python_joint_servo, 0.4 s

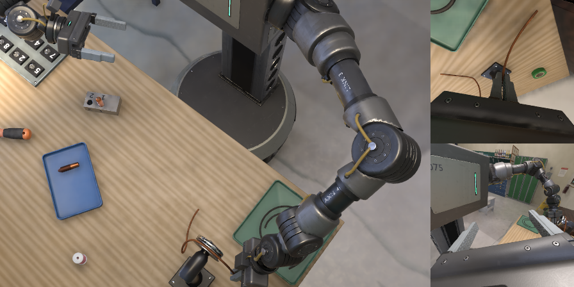R joints 58 36 -33 117 -63 46 -132, 376 -75 342, -49 86 -13, 78 50 37, 110. L joints -58 126 24 92 -21 12 71, 602 470 105, 43 -23 -87, 80 54 25, 4. Torso joints 720. Camera 691 496 1372, -24 -21 -95, -63 78 -1
right.servo_j([1.018, 0.622, -0.575, 2.039, -1.096, 0.803, -2.296])
right.gripper.move(0.110)
left.servo_j([-1.012, 2.191, 0.425, 1.612, -0.368, 0.207, 1.247])
left.gripper.move(0.004)
torso.move(0.720)

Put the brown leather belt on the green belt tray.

right.servo_j([1.017, 0.622, -0.574, 2.041, -1.095, 0.803, -2.293])
left.servo_j([-0.963, 2.173, 0.408, 1.631, -0.390, 0.214, 1.227])
left.gripper.move(0.000)
